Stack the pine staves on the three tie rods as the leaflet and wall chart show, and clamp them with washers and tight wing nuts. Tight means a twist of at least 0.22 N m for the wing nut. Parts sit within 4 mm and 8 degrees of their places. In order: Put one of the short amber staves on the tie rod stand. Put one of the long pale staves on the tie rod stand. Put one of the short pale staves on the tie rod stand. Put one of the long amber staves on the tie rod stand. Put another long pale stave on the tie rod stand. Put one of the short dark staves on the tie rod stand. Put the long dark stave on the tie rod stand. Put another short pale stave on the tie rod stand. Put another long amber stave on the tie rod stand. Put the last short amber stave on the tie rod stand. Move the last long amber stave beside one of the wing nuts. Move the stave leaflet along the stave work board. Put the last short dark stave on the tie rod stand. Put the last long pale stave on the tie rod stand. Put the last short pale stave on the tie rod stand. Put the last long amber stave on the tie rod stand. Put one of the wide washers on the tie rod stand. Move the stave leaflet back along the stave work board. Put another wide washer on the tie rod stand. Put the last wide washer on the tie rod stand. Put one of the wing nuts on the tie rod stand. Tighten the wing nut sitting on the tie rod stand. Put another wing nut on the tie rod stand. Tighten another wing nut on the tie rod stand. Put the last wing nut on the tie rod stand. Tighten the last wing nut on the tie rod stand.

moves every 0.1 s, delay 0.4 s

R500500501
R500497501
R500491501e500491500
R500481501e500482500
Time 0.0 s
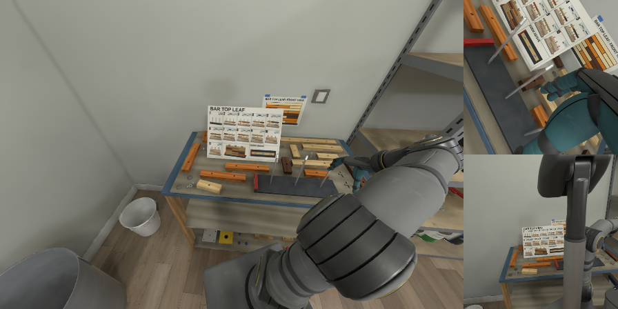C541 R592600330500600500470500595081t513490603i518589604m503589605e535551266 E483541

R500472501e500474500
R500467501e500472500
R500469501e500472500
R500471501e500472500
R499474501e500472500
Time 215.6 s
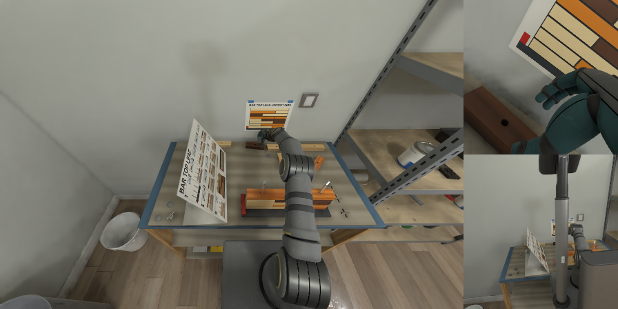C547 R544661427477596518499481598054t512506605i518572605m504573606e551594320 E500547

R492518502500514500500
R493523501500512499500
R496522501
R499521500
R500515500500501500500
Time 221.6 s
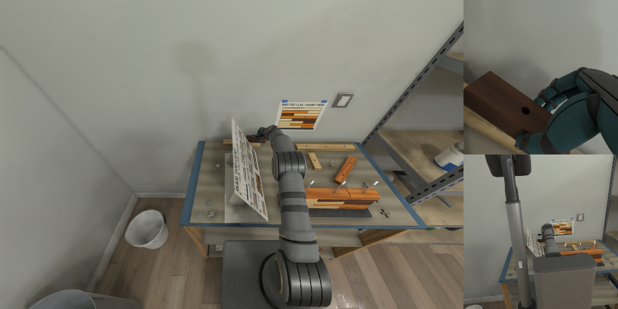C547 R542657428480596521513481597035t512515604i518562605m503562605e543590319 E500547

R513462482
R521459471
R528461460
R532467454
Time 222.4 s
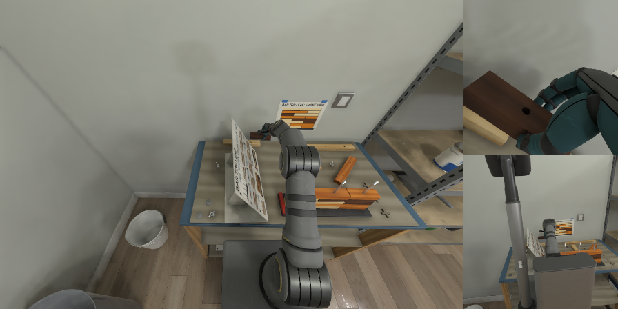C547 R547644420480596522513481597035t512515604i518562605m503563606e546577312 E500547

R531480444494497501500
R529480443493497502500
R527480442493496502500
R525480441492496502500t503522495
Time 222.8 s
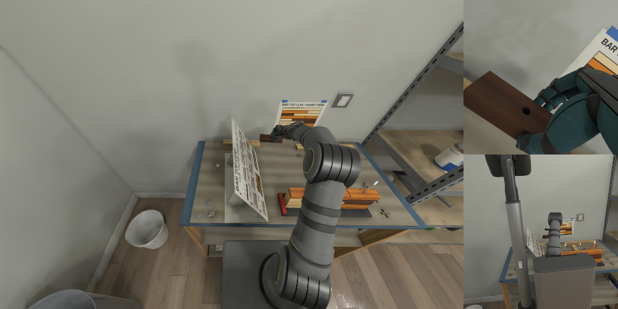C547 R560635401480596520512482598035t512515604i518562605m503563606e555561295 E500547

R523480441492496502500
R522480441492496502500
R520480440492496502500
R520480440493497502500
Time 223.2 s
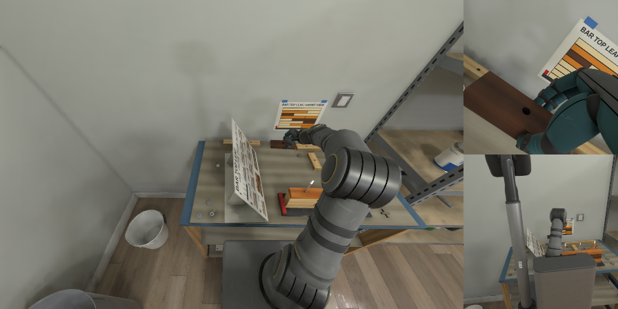C547 R568629385478597514510488599035t512515604i518562605m503563606e555556285 E500547

R519480440493497501500
R518480442494497501500
R516483448494497501500
R514486458
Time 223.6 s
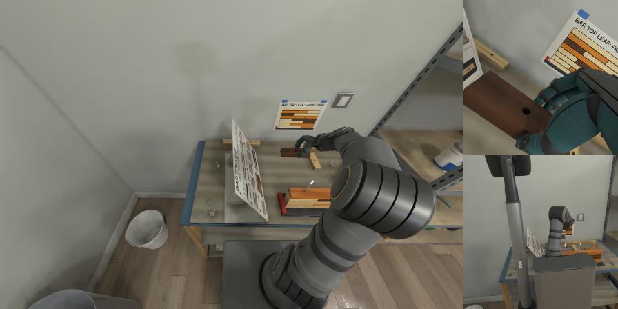C547 R576623365476597505505496600035t512515604i518562605m503562606e551551273 E500547

R509491473497499501500
hold
hold
hold
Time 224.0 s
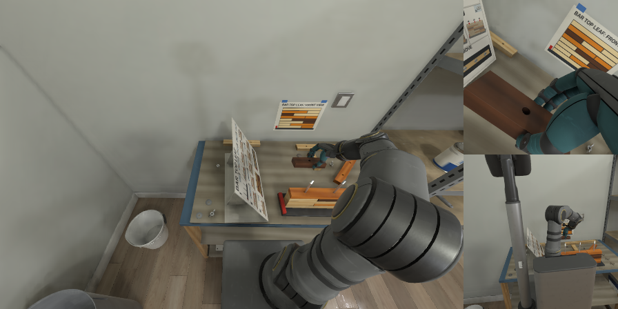C547 R582616345475597498502502600035t512515604i518562605m503562606e546549264 E500547

hold
hold
hold
hold
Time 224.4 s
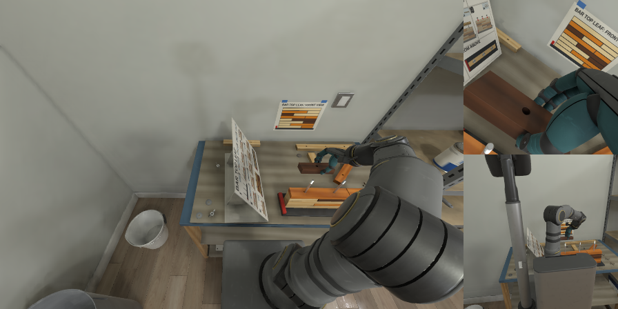C547 R584614338474597496501505600035t512515604i518562605m503562606e545548261 E500547

hold
R499501495504500500500
R497502489509500499500
R496503485513501499500
R495504484513501499500
R496508483512501499500
R496511483510500499500
R497511488
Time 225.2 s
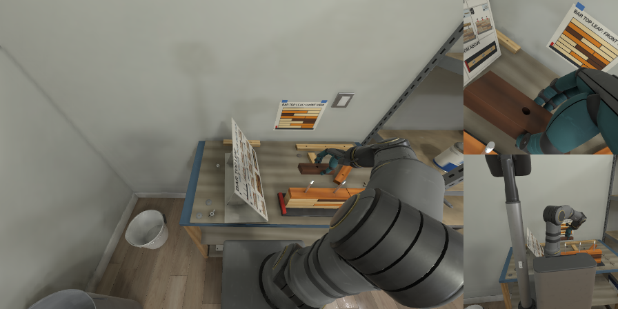C547 R583615336475597501501499600035t512515604i518562605m503562606e542548258 E500547

R498509494
R500507499
R500506500
R500506501
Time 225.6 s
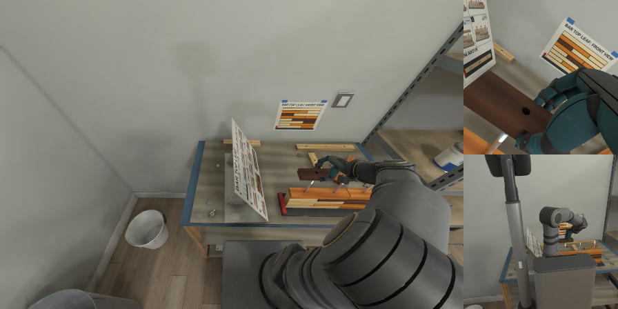C547 R582617332476596514502486599035t512515604i518562605m503562606e539548253 E500547

R500506501
hold
hold
hold
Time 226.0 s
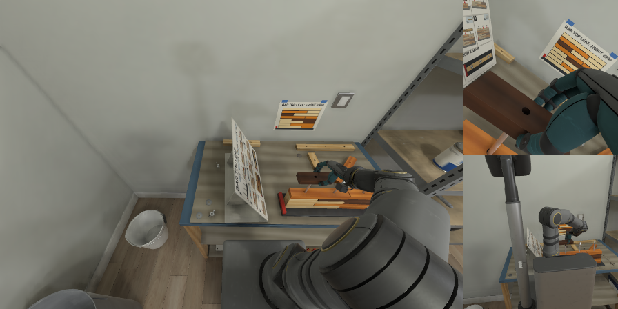C547 R582619330476596516502484599035t512515604i518562605m503562606e538549253 E500547

hold
R500503501
R500506500
R500509500
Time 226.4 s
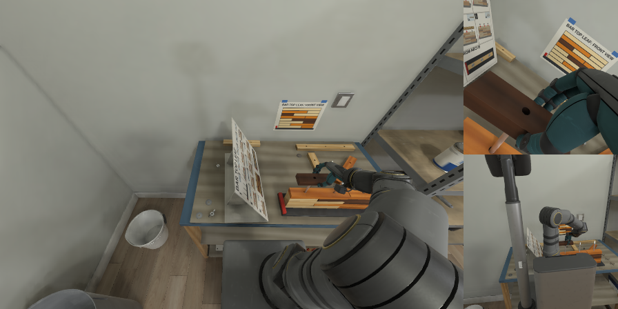C547 R581621330476596516502484599035t512515604i518562605m503562606e539548253 E500547

R501510500
R501510501
R500509501
R500506501
hold
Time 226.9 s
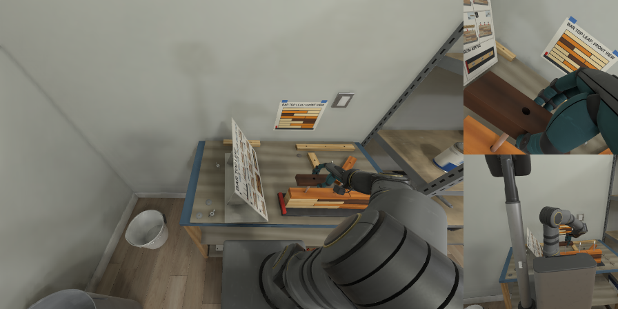C547 R581623330476596516502484599035t512515604i518562605m503562606e540548254 E500547

hold
hold
R501509501
R501517501499500501500
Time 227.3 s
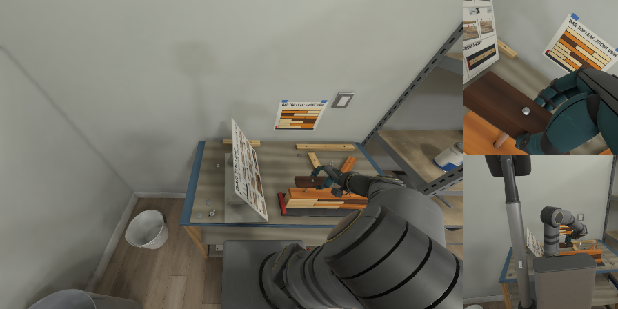C547 R581626330476596516502484599035t512515604i518562605m503562606e541548255 E500547

R500519501
R500515501t504522495
R499513500
R499514500
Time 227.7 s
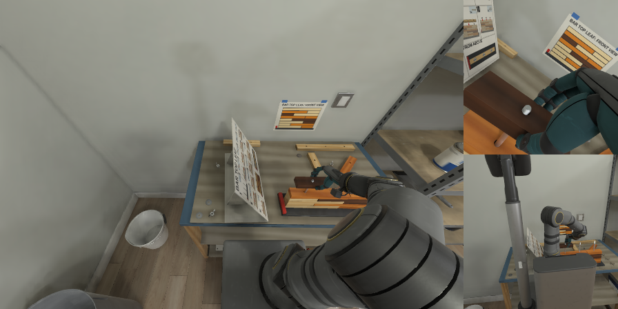C547 R582628330476596516502484599035t512515604i518562605m503562606e542548256 E500547

R499515501
R500515501
R500515501
R500514500t501523494i499485496m501493498
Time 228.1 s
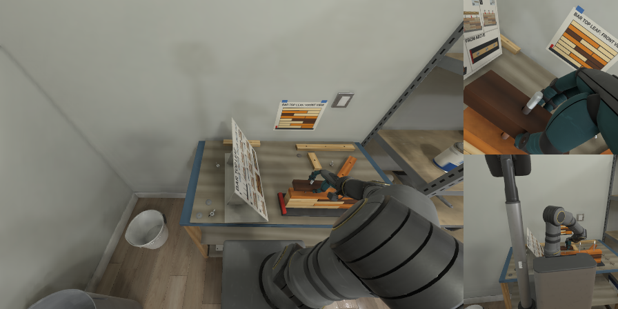C547 R581633330475596515502485599035t514515605i518562605m503562606e544548259 E500547

R499513501
R499510501
R499506501
hold
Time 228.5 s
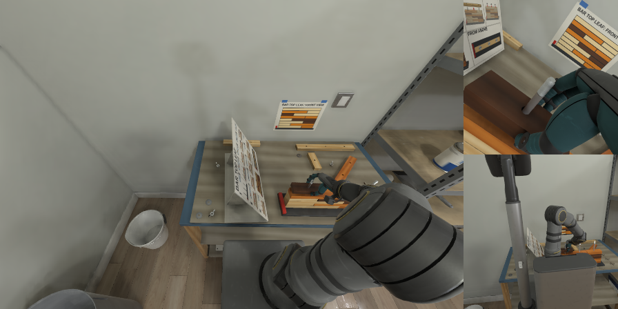C547 R581638330475596515502485599035t514515604i518562605m504562606e547549261 E500547

R499501500
hold
hold
Rt502517497i499489498m500494499
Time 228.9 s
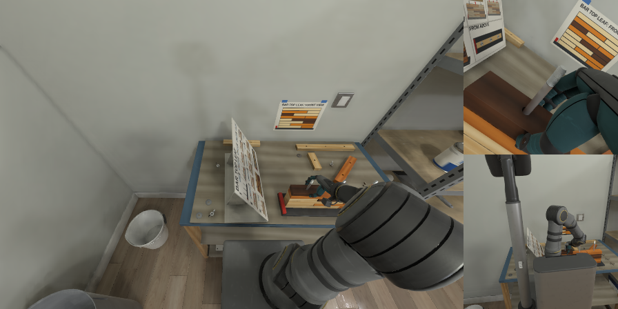C547 R581641330475596515502485599035t512515604i517562605m504562606e548549263 E500547

Rt501506499i500496499m500498499
R499500501t500499500i500501500m500501500
Rt500499500m500501500
Rt500498500i500501500m500502500
Rt500498500i500502500m500502500
Rt501495500i500506500m500506500
Rt501493500i500509500m500508500
Ri500506500
Rt500497500
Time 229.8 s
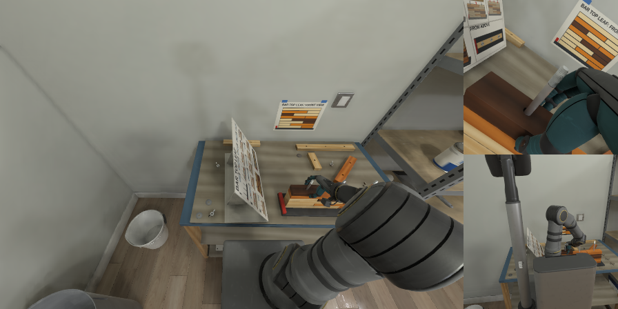C547 R581641330475596515502485599040t512512604i517564605m504565606e548549263 E500547

hold
hold
hold
hold
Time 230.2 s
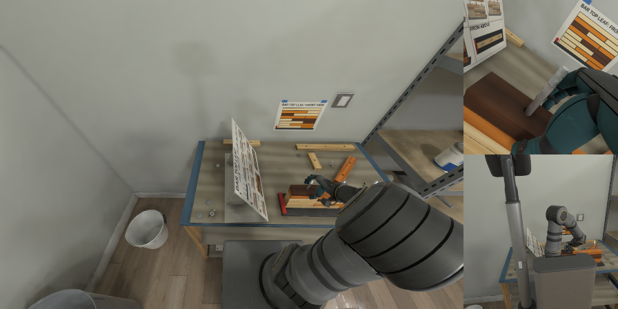C547 R581641330475596515502485599054t513506604i517572605m504572606e548549263 E500547

R501486500
R500472501
R500454503
R498444508
R495441518
R491447531
R487465545
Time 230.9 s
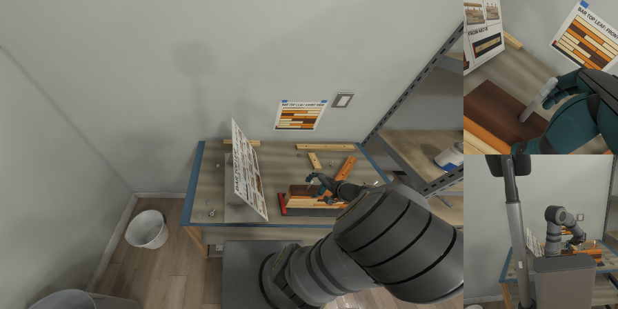C547 R581636330475596515502485599055t513506604i517572605m504573606e546548261 E500547

R484484556
R482504561500498499500
R481516563501495498500
R481525562501492496500
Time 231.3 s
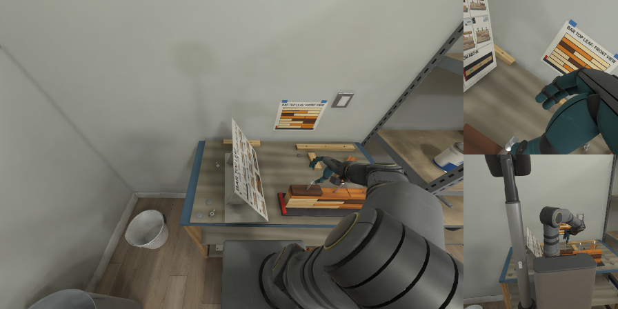C547 R578616339476596515502485599055t513506604i517572605m504573606e540548255 E500547

R481530561501490495500
R480532560501490494500
R480532559502489494500
R478531559502488494500
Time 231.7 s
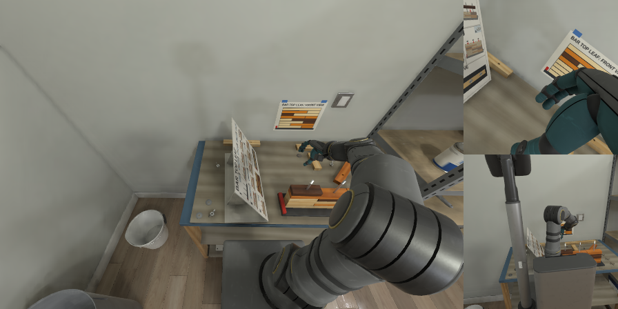C547 R573618356476596513499486599055t513506604i517572605m504573606e545548262 E500547

R478530558502488494500
R477530559502487494500
R476529558503487494500
R474528558503488494500
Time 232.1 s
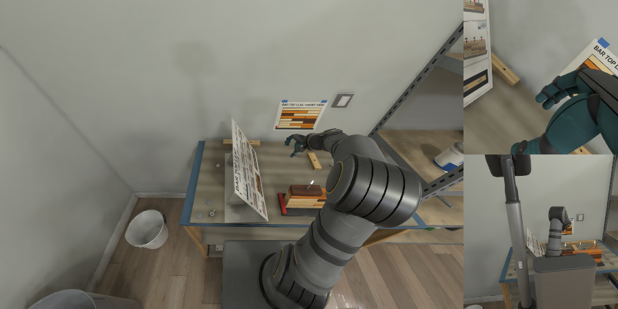C547 R566629378481598511484486598055t513506604i517572605m504573606e553554283 E500547

R473527558503488494500
R472528557503489494500
R472530556503489495500
R473535552503490495500
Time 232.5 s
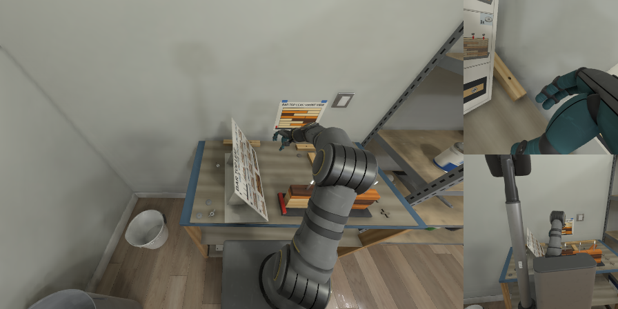C547 R557638397486598511468485594055t513506604i517572605m504573606e556565299 E500547

R476540546503492496500
R483543533503494497500
R490542520
R496530509
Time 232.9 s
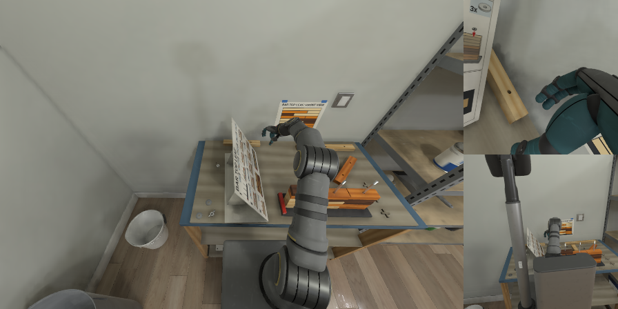C547 R549646414490599511457486589055t513506604i517572605m504573606e554577311 E500547

hold
hold
hold
hold
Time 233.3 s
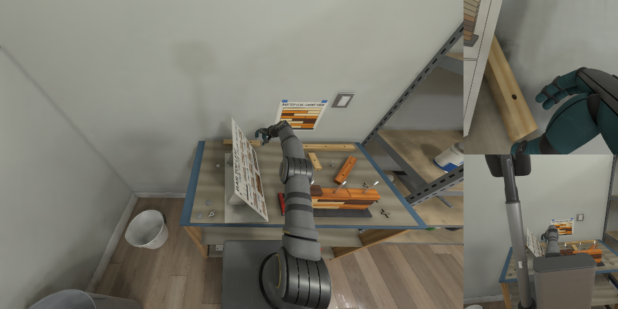C547 R543660424492599513451485586055t513506604i517572605m504573606e551602322 E500547

hold
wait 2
R501499499
hold
hold
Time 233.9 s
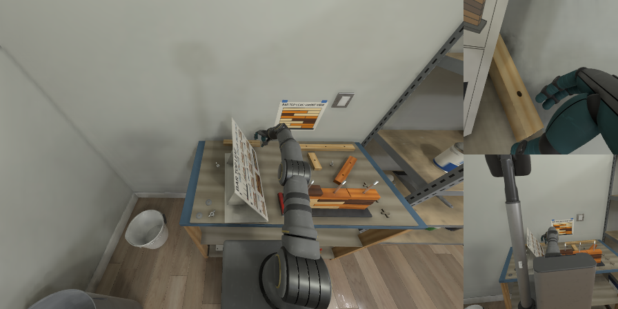C547 R543662425492599514451484586055t513506604i517572605m504573606e552603322 E500547

hold
Ri500501500
Rt514508501i501509499m499503500
Rt536525496i502523495m499513500
R500500500t546546482i504537485m500533496
Rt533560467i504535482m500547484
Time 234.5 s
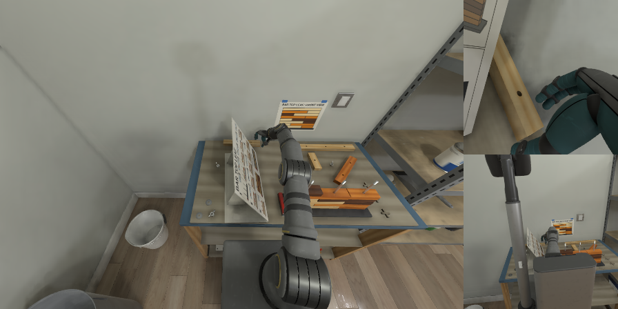C547 R543662425492599513451485586055t513506604i517572605m504573606e552602322 E500547

Rt500562461m501541480
Rt486542472i501510492
Rt486520487i501504496m500506495
Rt493503500i501500500m500493506
